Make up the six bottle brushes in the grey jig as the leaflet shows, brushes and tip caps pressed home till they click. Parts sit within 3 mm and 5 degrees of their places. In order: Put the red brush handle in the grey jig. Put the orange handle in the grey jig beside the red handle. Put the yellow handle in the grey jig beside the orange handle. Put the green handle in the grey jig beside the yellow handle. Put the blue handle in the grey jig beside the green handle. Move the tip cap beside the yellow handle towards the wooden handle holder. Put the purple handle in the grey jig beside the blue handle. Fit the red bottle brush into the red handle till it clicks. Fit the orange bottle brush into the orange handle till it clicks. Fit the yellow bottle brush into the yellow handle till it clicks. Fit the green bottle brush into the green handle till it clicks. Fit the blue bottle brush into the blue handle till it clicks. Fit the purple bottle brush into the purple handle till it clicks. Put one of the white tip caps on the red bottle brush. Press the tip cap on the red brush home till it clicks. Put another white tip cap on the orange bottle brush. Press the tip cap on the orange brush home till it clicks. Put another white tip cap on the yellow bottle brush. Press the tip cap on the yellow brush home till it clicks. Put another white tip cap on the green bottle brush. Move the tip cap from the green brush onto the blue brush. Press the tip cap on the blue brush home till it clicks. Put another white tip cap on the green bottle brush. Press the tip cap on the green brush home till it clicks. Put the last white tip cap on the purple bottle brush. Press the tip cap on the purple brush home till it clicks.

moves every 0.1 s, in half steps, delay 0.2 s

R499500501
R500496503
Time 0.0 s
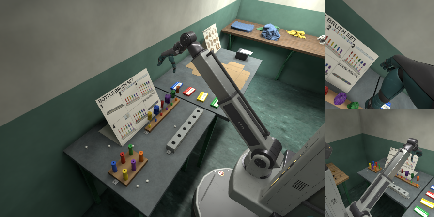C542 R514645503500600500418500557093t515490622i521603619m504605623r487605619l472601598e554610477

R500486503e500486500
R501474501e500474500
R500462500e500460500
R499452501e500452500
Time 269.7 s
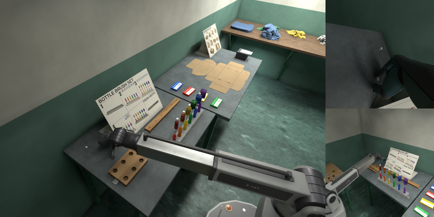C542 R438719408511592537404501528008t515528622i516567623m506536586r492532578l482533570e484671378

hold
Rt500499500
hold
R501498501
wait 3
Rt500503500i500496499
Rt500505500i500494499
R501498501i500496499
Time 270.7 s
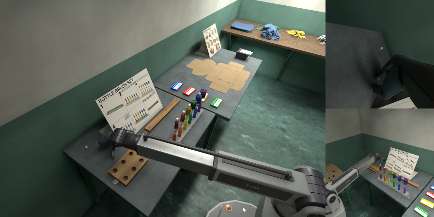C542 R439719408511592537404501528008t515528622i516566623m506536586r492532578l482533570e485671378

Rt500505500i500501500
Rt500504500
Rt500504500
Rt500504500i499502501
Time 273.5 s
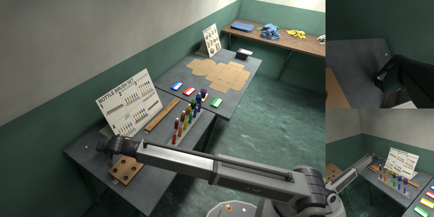C542 R438719398511592537404501528000t515541622i516563622m507534577r492528564l483531557e485671369

Rt501505498i501496499m500500498r500500499
Rt500499500i500499500m500500502r500500501
Ri500501500m500500502r500500501
Rt500499500r499500500
Rt500499500i500501500r500500499
Rt500499500i500501500
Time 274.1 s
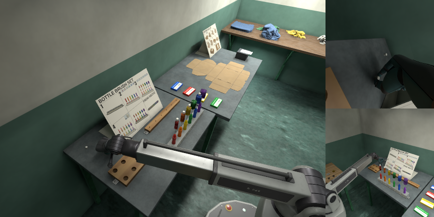C542 R438719398511592537404501528000t515539622i515565623m507534576r492528565l483531557e485671369

Rt500495500i500505500m500500501r501500500
Rt500492500i500506500m500501505r500500503l499501504
Rt500490500m500500506r499502506l500500508
Rm500502507r499502509l499500510
R500496503494500503500i499500500m500501505r499501506l500500506
R501494504484500507500r500500505l500501504
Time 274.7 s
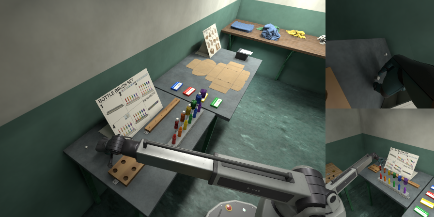C542 R438719398511592537404501528008t515530622i516571623m507534582r492530571l482531564e485671369

R501494504477500508500i499498500m499501503r500501503l500501502
R501494504474500508500i500498500l500501502
R501496507474500508500i500497500r499501502l500501504
R500500506474500508500l500500503
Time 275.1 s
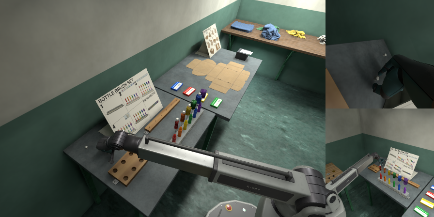C542 R438718398507597523404500528010t515528622i515570623m506536586r492531577l482532568e487669375

R500502506474500508500l500500502
R503502506474500508500
R501502504480500505500
hold
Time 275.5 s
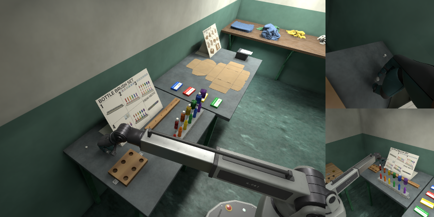C542 R438719398501600504404500528009t515528622i515568623m506536587r491531578l482532570e489669383

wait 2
Rt500504500i500498500
Rt500505500i500497500
Rt500505500i500496500
Rt500505500i500496500
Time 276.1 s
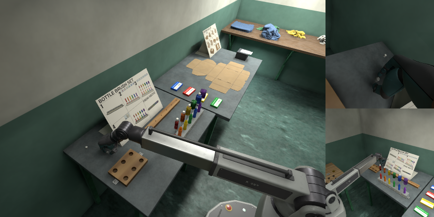C542 R438719398500600500404500528007t515530622i515567623m506536587r491531578l482532570e489669385

Rt500505500i501495499
Ri501495499
Rt500504500
Rt500502499i499504501
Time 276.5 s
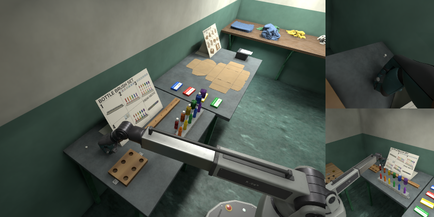C542 R438719398500600500404500528000t515536622i516561622m506536587r491531578l482532570e489669385

Rt501506497i499500500m500499498r500500497l501500499
Rt501509496i500495499m501498496r501499496l502499496
R501488501
R501468501t500508497i501492498m501498496r500499496l502499496
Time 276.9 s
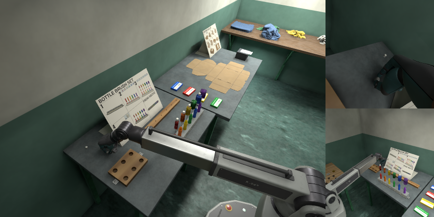C542 R438719398500600500404500528000t515539621i516563622m506536586r491531577l482532569e489669385

R506444503500502500500i501492498m500498496r500499496l501499496
R513420507500504500500m500498496r500499496l501499496
R524408513499504499500m500498496r500499496l501499496
R539408521499504499500m500499496r500499496l501500496
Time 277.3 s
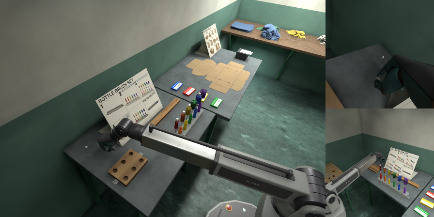C542 R439710398500600500404500529000t515539621i516562622m507534583r492530573l483531564e491659385

R556420527500506500500m500499496r500499496
R571434535500506500500m500499496r500499496
R581448539500506500500t501508498m500499496r500499496l500500498
R589460542500506500500m500499496r500500496
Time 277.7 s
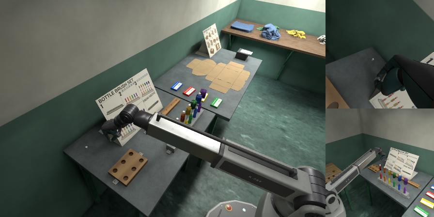C542 R449691403500600500406500533000t515539621i516562622m507533579r492529569l484530559e502643389

R592466545499506499500m500499496l500501499
R592470545499506499500m500499496r500500497
R592470545499506499500m500499496r500500497
R592472545501506499500
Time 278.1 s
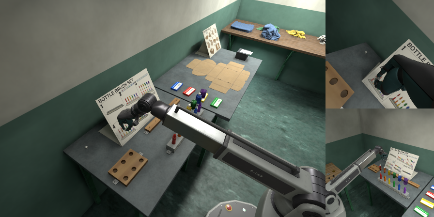C542 R469682412500600500407500537000t515539622i516562622m507532575r492528566l484531557e520637395

R592472548501508499500m500500497r500501498
R591470547499508499500
R591470547499506499500
R591470547501506499500
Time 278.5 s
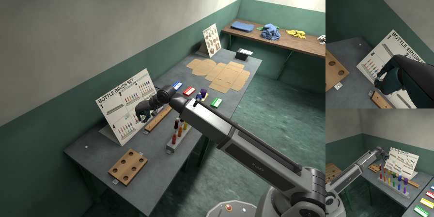C542 R489675422500600500409500543000t515539622i516562622m507532571r492528564l483531556e539631401

R591472547500508497500
R592472548499508499500
R592472548499506499500
R591472547500506497500
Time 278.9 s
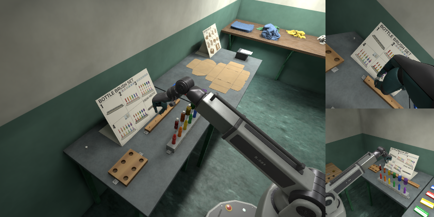C542 R510668431500600500412500547000t515539622i516562622m507532571r492529564l483531556e556626407

R589472548501506499500
R590470550500506500500
R589472548499506499500
R589474548500506497500
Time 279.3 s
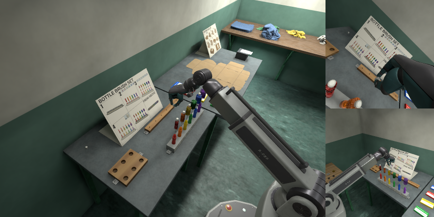C542 R530662441499600500414499551000t515539622i516562622m507532571r492529564l483531556e574621414

R586480545
R577488541500504500500
R556500530t502509497
R535512519500502497500
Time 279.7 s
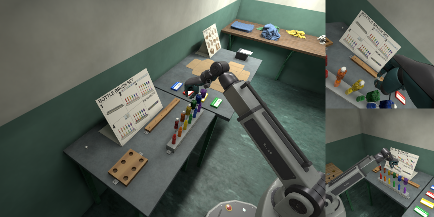C542 R550657451499600500416500554000t515539622i516562622m507532571r492529564l483531556e589617421

R517514512
hold
hold
R499500501
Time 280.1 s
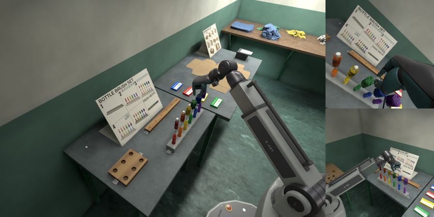C542 R557658455500600500417500556000t516540622i516562622m507532571r492529564l483531556e593619423

hold
hold
hold
R497502500
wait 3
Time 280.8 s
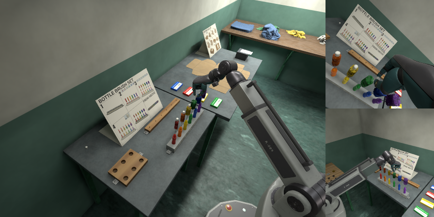C542 R557659455500600500417500556000t516540622i516562622m507532571r492529564l483531556e593619423

R493508493
R491516487
R492514494
R494510503
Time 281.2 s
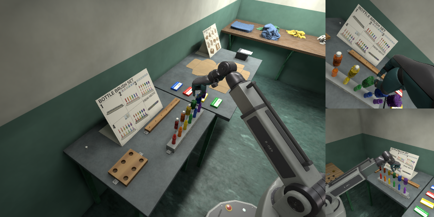C542 R556660453500600500417500556000t516540622i516562622m507532571r492529564l483531556e592620421

R497508506
R498506504
R499504501
R499502501
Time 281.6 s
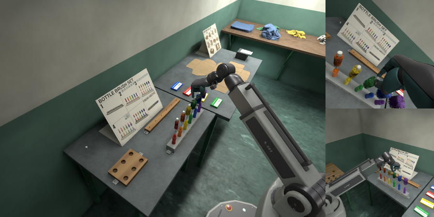C542 R556662454500600500417500556000t516540622i516562622m507532571r492529564l483531556e592622422

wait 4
R500502500
R500504500
R499504501
R499504501
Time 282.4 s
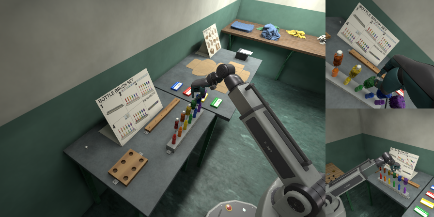C542 R556662454500600500417500556000t516540622i516562622m507532571r492529564l483531556e592622421

R499506501t500508497
hold
hold
hold
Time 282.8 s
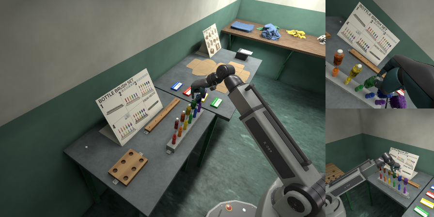C542 R556663454500600500417500556000t515540622i516562622m507532571r492529564l483531556e592623421

Rt501504498i501496499r500500499
Rt501500500i500499500r500500501l500501500
Rt500499500i500501500r499500500l499500500
Rt500499500r500500499l500499500
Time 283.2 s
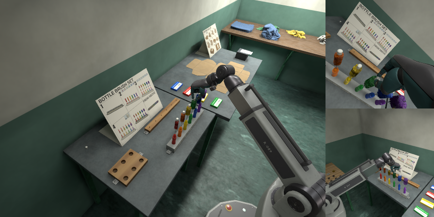C542 R556663454500600500417500556000t515540621i516563622m507532571r492529564l483531556e592623421

Rt500499500i500501500r500500499l500499500
Rt500499500i500501500l501500500
Rt500495500i500505500m500500501r500500501l501500501
Rt500491500i500507500m500500506r499501507l500501505
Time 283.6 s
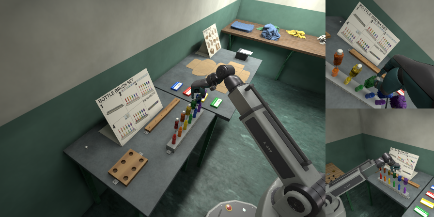C542 R556663454500600500417500556000t515538622i516564623m507532570r492529565l483531556e592623421

Rt500490500i500507500m500502511r499501506l500499507
Rt500492500i499504500m500502507l499501507
Rm500501504r500501503l500500504
Ri499500500m500501503r500501503l500500505
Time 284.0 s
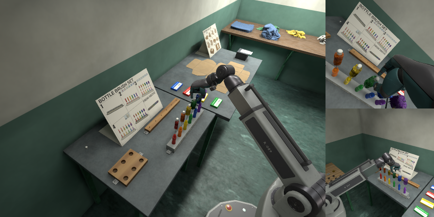C542 R556663454500600500417500556008t515529622i516571623m507533578r492529570l483531561e592623421

R499492501i500498500r500501503l500500506
R499478501m500501503r500501503
R500474503i500497500m500501503r500501503l500501502
R498482507m500501503l500501502
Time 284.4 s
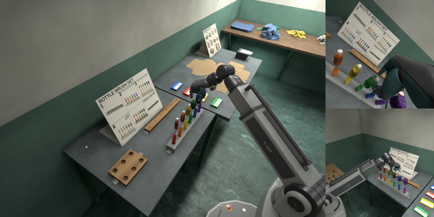C542 R556662454500600500417500556011t515526622i515571623m507534582r492531575l482531567e592621422

R498490510m499501503r500500502l500501502
Rm499501503
Rl500501502
hold
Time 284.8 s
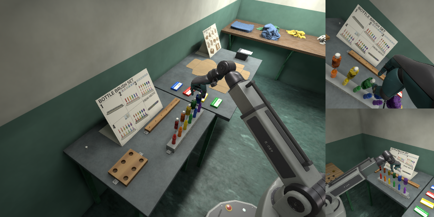C542 R556658455500600500417500556011t515526622i515569623m506535585r492531578l482532569e592619423

Rm500501501
Rt500504501i502498500
Rt500505500
Rt500505500
Rt500506500i501498500
Rt501506500
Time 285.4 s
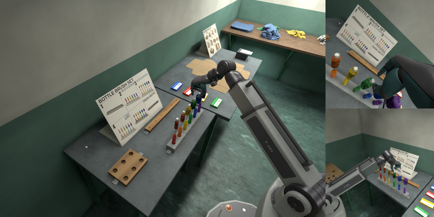C542 R556658455500600500417500556007t515530622i517567623m506536587r492531578l482532571e592619423

Rt501506500i501498500
Rt501507499i501498500
Rt501507499i501498500
Rt501505499i501498500
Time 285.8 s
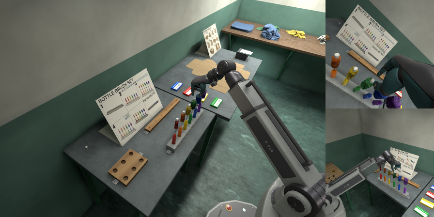C542 R556658455500600500417500556000t516536622i518565623m506536587r492531578l482532571e592619423

Ri501497500
Rt500501500i501495499
Ri501495499
Ri501495499
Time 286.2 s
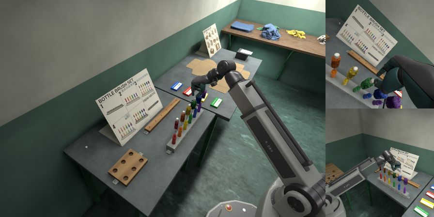C542 R556658455500600500417500556000t517541621i519562623m506537587r492531578l482532571e592619423

Ri501498500
R500502500i501498500
R500514500i501497499
R500534500i501496499
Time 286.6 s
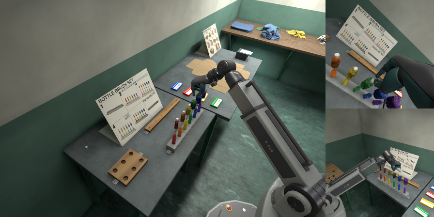C542 R556658455500600500417500556000t517541622i520557622m506537587r492531578l482532571e592619423

R499538501i500497499
R499522501
hold
hold
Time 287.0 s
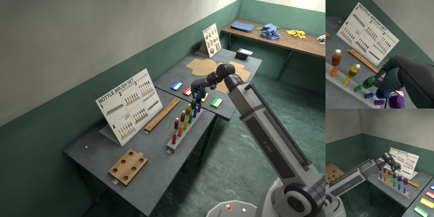C542 R556663455500600500417500556000t516540622i521553621m506537587r492531578l482532571e592623422

hold
hold
R500502503t500501500
R500488503t501500500
R499476501t500499500
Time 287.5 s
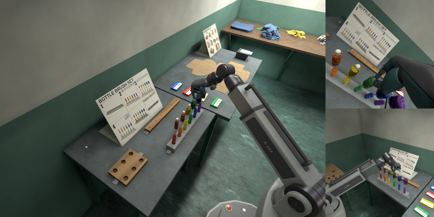C542 R556662455500600500417500556000t516540622i521554620m506537587r492531578l482532571e592622423

R500468500t500497500i500502501
R500468500t499493500i498508502
R499472501t499491500i496512502
R499482501t499491500i496511502
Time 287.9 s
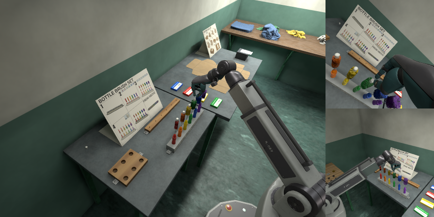C542 R556656455500600500417500556000t516537622i521556621m506537587r492531578l482532571e592617423

hold
Ri498503500
hold
B501500500
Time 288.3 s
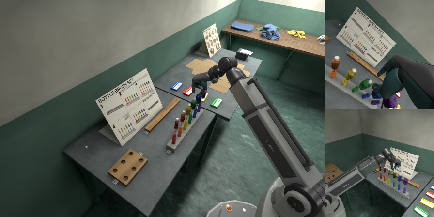C542 R556654455500600500417500556008t515528622i516567623m506537587r492531578l482532571e592615423

Ri499500500 B509499500
B523498500
B537498500
B547497500
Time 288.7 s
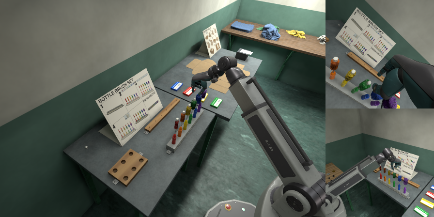C542 R553654457500600500417500556009t515528622i515567623m506537587r492531578l482532571e588615426

B550496500
B546497500
B538498500
R501498499 B525498500
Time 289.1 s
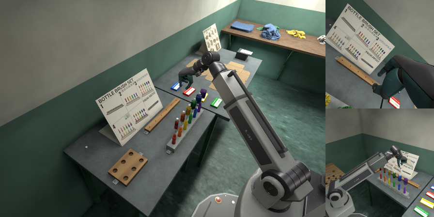C542 R535654471500600500417501556009t515528622i515567623m506537587r492531578l482532571e572615439

hold
hold
hold
hold
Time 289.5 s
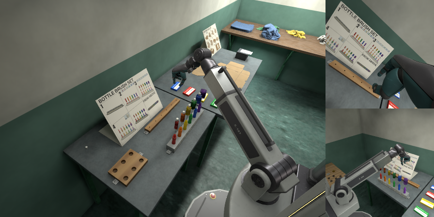C542 R531654475500600500417500556009t515528622i515567623m506537587r492531578l482532571e567615443

R480504491
R462504478
R442506464
R424508454
